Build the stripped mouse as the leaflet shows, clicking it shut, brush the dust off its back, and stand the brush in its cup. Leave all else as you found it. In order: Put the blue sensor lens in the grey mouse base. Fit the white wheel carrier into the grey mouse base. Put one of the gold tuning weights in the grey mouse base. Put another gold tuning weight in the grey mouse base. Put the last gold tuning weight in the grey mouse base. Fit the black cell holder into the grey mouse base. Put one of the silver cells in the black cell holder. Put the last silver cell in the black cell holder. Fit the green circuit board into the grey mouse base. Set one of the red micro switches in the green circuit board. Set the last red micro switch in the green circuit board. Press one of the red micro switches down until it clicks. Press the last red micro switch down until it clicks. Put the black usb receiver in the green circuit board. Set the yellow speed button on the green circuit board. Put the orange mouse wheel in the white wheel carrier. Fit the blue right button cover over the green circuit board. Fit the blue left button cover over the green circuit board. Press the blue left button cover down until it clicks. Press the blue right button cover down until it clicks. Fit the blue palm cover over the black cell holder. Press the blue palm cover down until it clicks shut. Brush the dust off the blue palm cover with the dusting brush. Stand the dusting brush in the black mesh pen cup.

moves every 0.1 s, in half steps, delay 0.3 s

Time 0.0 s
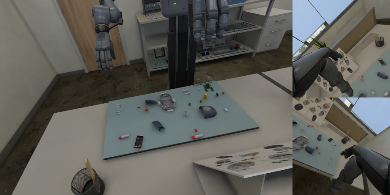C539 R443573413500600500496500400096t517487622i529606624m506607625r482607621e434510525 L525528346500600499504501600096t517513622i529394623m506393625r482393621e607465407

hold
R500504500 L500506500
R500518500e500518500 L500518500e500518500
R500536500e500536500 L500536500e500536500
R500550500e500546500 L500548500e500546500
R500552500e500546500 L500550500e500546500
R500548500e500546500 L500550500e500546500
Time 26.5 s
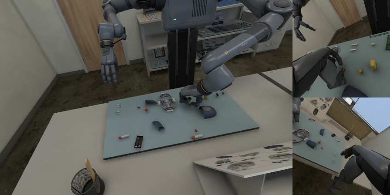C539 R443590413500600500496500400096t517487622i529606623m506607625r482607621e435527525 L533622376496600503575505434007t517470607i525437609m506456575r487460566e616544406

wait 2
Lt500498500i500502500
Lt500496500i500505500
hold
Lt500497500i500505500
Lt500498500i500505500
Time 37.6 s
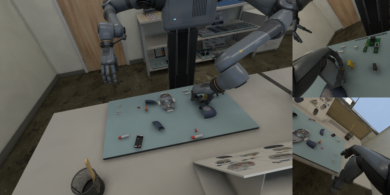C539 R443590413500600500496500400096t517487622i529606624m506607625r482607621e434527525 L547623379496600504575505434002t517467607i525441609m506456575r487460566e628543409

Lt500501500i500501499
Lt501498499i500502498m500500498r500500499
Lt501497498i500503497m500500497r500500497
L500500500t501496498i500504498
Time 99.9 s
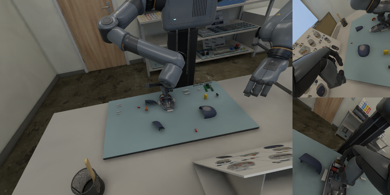C539 R507622396501600505507495600000t517534608i525555609m506545565r487542558e450539422 L586597354501600499574500568004t518468608i525439609m506457574r487460567e663518430

hold
hold
hold
hold
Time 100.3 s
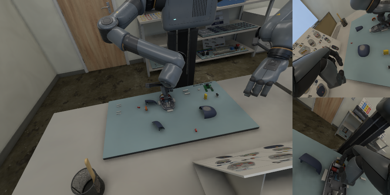C539 R507622396501600505507495600000t517534608i525555609m506545565r487542558e450539422 L586597354501600499574500568004t518468608i525439609m506457574r487460567e663518430

hold
hold
hold
hold
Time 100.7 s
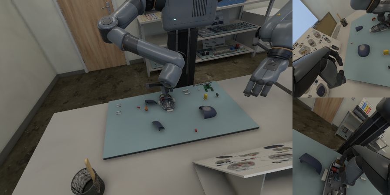C539 R507622396501600505507495600000t517534608i525555609m506545565r487542558e450539422 L586597354501600499574500568004t518468608i525439609m506457574r487460567e663518430

hold
hold
hold
hold
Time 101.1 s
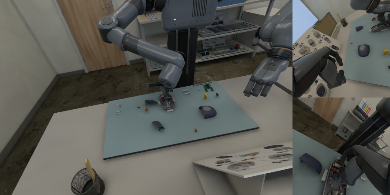C539 R507622396501600505507495600000t517534608i525555609m506545565r487542558e450539422 L586597354501600499574500568004t518468608i525439609m506457574r487460567e663518430

hold
hold
hold
hold
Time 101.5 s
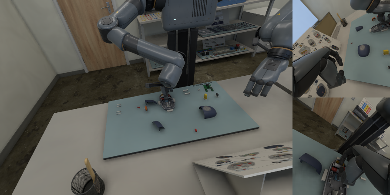C539 R507622396501600505507495600000t517534608i525555609m506545565r487542558e450539422 L586597354501600499574500568004t518468608i525439609m506457574r487460567e663518430

hold
hold
hold
hold
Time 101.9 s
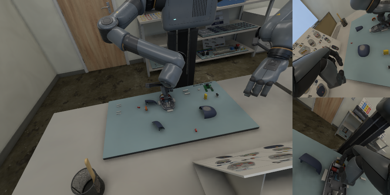C539 R507622396501600505507495600000t517534608i525555609m506545565r487542558e450539422 L586597354501600499574500568004t518468608i525439609m506457574r487460567e663518430

hold
hold
hold
hold
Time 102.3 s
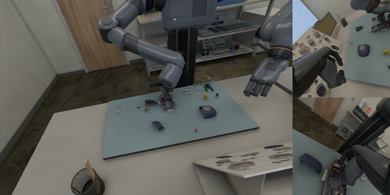C539 R507622396501600505507495600000t517534608i525555609m506545565r487542558e450539422 L586597354501600499574500568004t518468608i525439609m506457574r487460567e663518430

hold
hold
hold
hold
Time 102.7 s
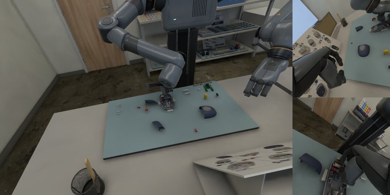C539 R507622396501600505507495600000t517534608i525555609m506545565r487542558e450539422 L586597354501600499574500568004t518468608i525439609m506457574r487460567e663518430

hold
hold
hold
hold
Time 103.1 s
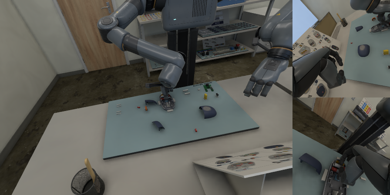C539 R507622396501600505507495600000t517534608i525555609m506545565r487542558e450539422 L586597354501600499574500568004t518468608i525439609m506457574r487460567e663518430

hold
hold
Rt500503500
hold
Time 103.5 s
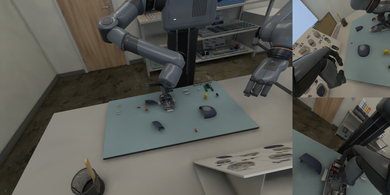C539 R507622396501600505507495600000t517534608i525555609m506545565r487542558e450539422 L586597354501600499574500568004t518468608i525439609m506457574r487460567e663518430

hold
R500500500t500502499i500497498
Rt500500499i500499500
Rt500499500i500501500
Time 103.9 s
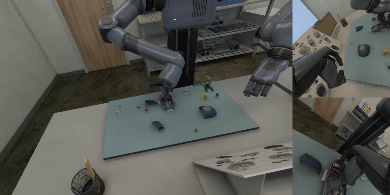C539 R507622396500600505508495600000t517534608i525554609m506545565r487542558e450539422 L586597354501600499574500568004t518468608i525439609m506457574r487460567e663518430

Rt500498500i500502500
Rt500497500i500503500
Rt500496500i500503500
Rt501493500i501508500m500500502r500499502
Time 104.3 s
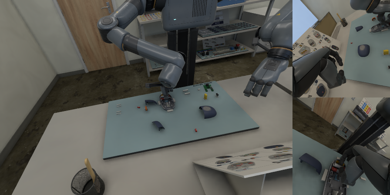C539 R507622396501600505508495600000t517534608i525555609m506545565r487542558e450539422 L586597354501600499574500568004t518468608i525439609m506457574r487460567e663518430

Rm500499505r500499505
Rt500496500m500499507r500499506
Rm500500506r500499505
R501496501500502500500m500500504r500499504
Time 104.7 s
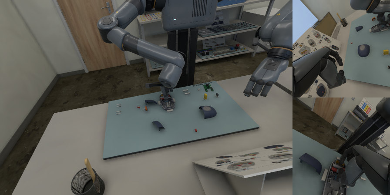C539 R507622396501600505507495600007t517528608i525561609m506545566r487541559e450539422 L586597354501600499574500568004t518468608i525439609m506457574r487460567e663518430

R507482501500506500500m500500503
R518470504501514499500t500502500
R537470511501532499500
R552478515500546500500e490494507
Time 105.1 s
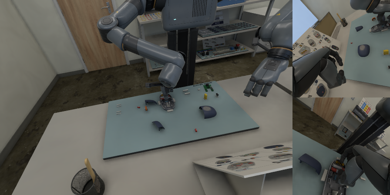C539 R508622396500600505509495599011t517526607i526564609m506544573r487540566e450539422 L586597354501600499574500568004t518468608i525439609m506457574r487460567e663518430

R560486517500552500500e490496507
R562490517500552500500t500501500
R564494518501554499500
R565494517501554499500
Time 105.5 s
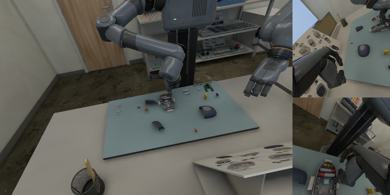C539 R516616398502600505534495594009t517528608i526564609m506544575r487540566e448537423 L586596354501600499574500568004t518468608i525439609m506457574r487460567e663518430

R562498517500554500500
R562500517499554499500
R561502518499554499500e489500511
R560502517499552499500
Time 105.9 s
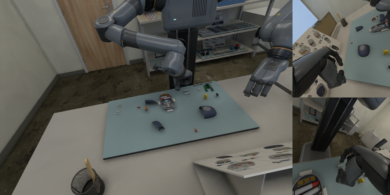C539 R530614402503600505568494574009t517528608i526564609m506544575r487540566e446538425 L586597354501600499574500568004t518468608i525439609m506457574r487460567e663518430

R558502515499550499500
R555504515499548499500
R551506514499544499500
R551508514499542499500
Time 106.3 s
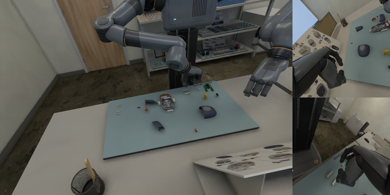C539 R543614405505600504591494542009t517528608i526564609m506544575r487540566e445539427 L586597354501600499574500568004t518468608i525439609m506457574r487460567e663518430

R551508514499542499500
R551508514499542499500
R551514514499544501500
R548518514497542500500
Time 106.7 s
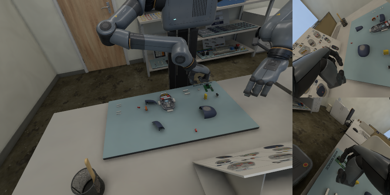C539 R554615408506600503599494511009t517528608i526564609m506544575r487540566e446543428 L586597354501600499574500568004t518468608i525439609m506457574r487460567e663518430

R537520508497532500500
R524520504497520500500
R511518503497510500500
R504512501
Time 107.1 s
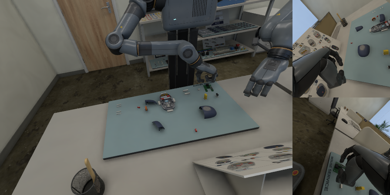C539 R565618411506600502598494481009t517528608i526564609m506544575r487540566e450558433 L586597354501600499574500568004t518468608i525439609m506457574r487460567e663518430

R499508499500500500500
hold
hold
hold
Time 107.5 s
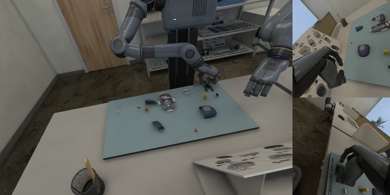C539 R567621411506600500596494474009t517528608i526564609m506544575r487540566e454565437 L586597354501600499574500568004t518468608i525439609m506457574r487460567e663518430

R500506500
R499512501
R500510503
R500506500
R500504500
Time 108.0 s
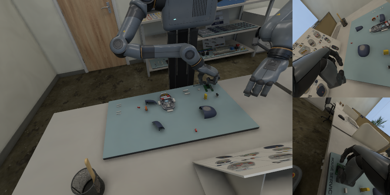C539 R567622411506600501596494474009t517528608i526564609m506544575r487540566e454565437 L586597354501600499574500568004t518468608i525439609m506457574r487460567e663518430

hold
hold
hold
Rt500504500i500495500
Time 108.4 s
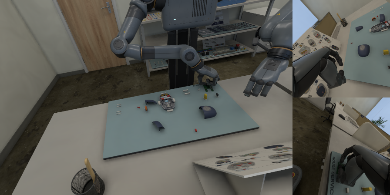C539 R567624411506600501597494474009t517528608i526564609m506544575r487540566e454566438 L586597354501600499574500568004t518468608i525439609m506457574r487460567e663518430

hold
Ri500495500
Rt500502500i500495500
Ri500495500
Rt500502500i500495500
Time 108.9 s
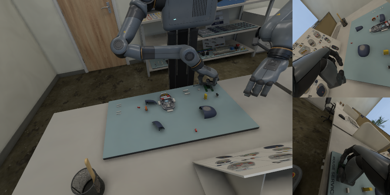C539 R567624411506600501597494474004t517531608i525560609m506544575r487540566e454566438 L586597354501600499574500568004t518468608i525439609m506457574r487460567e663518430

Rt500500499i500498498
Rt501503498i500497497m500500497r500501498
R500498500r500500497
R500490500t501505498i500495498m500500497
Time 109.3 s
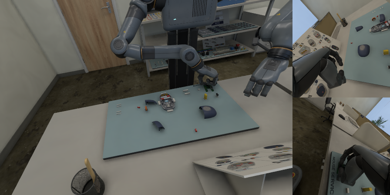C539 R567623411506600501597494474001t517532608i525556610m506544575r487540566e454566438 L586597354501600499574500568004t518468608i525439609m506457574r487460567e663518430

R491478497t501506498m500500497r500500497
R476468490i500494498m500500497r500500497
R452464481500496500500m500500497
R428466471500492500500m500500497r500500497
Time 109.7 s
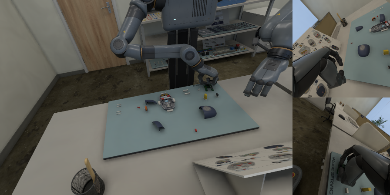C539 R567622411506600501597494474001t517532607i525556609m506544572r487540564e454565437 L586597354501600499574500568004t518468608i525439609m506457574r487460567e663518430

R412470464500492500500
R404472461500490500500m500500497r500501497
R401478461500490500500
R402482460501490501500m500500497r500501498
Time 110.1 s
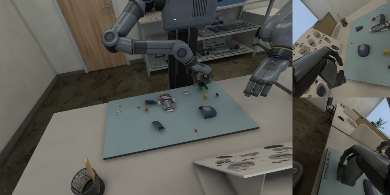C539 R555615406506600500597494478001t517532608i525556610m506544568r487540560e445556437 L586597354501600499574500568004t518468608i525439609m506457574r487460567e663518430

R401488458501490501500
R399490457501490501500
R402496460501490501500m500501499r500501499
R406502464500490500500
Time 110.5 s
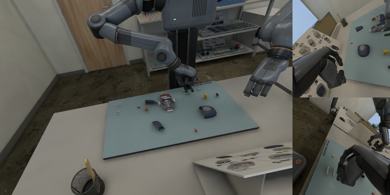C539 R534611397506600500599494485001t517532608i525556610m506544565r487541558e434537440 L586597354501600499574500568004t518468608i525439609m506457574r487460567e663518430

R423512469500492500500
R449522481503494500500
R474524489
R490516496
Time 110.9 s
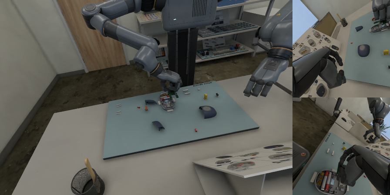C539 R513610388506600500599494491002t517532608i525556610m506545564r486542557e429527445 L586597354501600499574500568004t518468608i525439609m506457574r487460567e663518430

R497508500499500501500
R501504501
R501502501
hold
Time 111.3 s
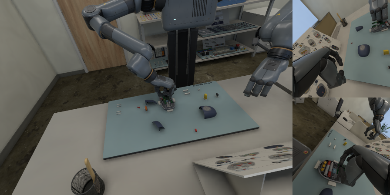C539 R508614386506600501600494493002t517532608i525556610m506545563r486542557e429528445 L586597354501600499574500568004t518468608i525439609m506457574r487460567e663518430

hold
R499500501503496497500
R497502503504494493500
R497510503503494494500
R499516501
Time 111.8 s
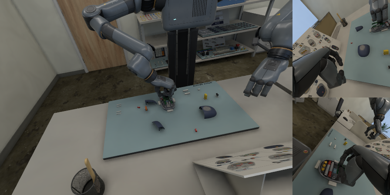C539 R508615386506600500600494493002t517532608i525556610m506545563r486542557e429528445 L586597354501600499574500568004t518468608i525439609m506457574r487460567e663518430

R500518500
R500518500
R500512500
R500506500
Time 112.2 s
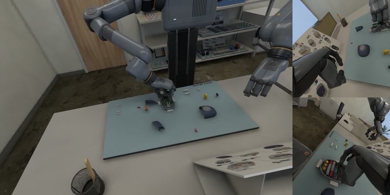C539 R508617387509600503600491497002t517532608i525556610m506545563r486542557e430530445 L586597354501600499574500568004t518468608i525439609m506457574r487460567e663518430

hold
R500502500
R500504500
hold
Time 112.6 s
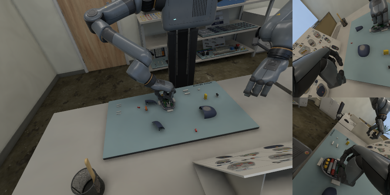C539 R508619387509600502600491497002t517532608i525556610m506545563r486542557e430532444 L586597354501600499574500568004t518468608i525439609m506457574r487460567e663518430

R500502500
hold
hold
hold
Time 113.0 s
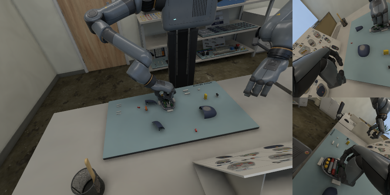C539 R508620387509600503600491497002t517532608i525556610m506545563r486542557e430532444 L586597354501600499574500568004t518468608i525439609m506457574r487460567e663518430

R501502501
R501504501500502500500
R500506500
R500504500
R500502500497500500500e500494497
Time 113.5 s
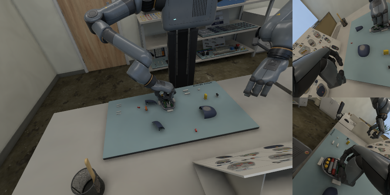C539 R508621387509600502600491496002t517532608i525556610m506545563r486542557e430532444 L586597354501600499574500568004t518468608i525439609m506457574r487460567e663518430

hold
R499500501500500500500
R500500500
Rt501504499i500495497
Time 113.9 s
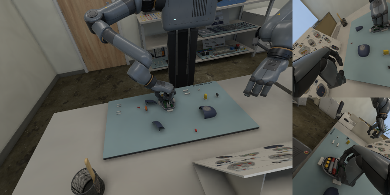C539 R508621387509600501600491496002t517532608i525556610m506545563r486542557e430532444 L586597354501600499574500568004t518468608i525439609m506457574r487460567e663518430

Rt500501500i500498499
Rt500499500i500501500
Rt500498500i500502500
Rt500497500i500503500
Rt500497500i500505500m500500502r500499502
Rt500499500m500499506r500499505
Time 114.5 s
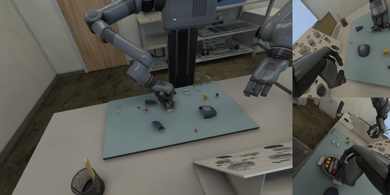C539 R508621387509600502600491496002t517532608i525556610m506545563r486542557e430532444 L586597354501600499574500568004t518468608i525439609m506457574r487460567e663518430

Rt500502500m500500506r500499505
R500498500i500501499m500500506r500499506
R500486500500502500500m500500506r500499505
R501474496500504500500r500499504
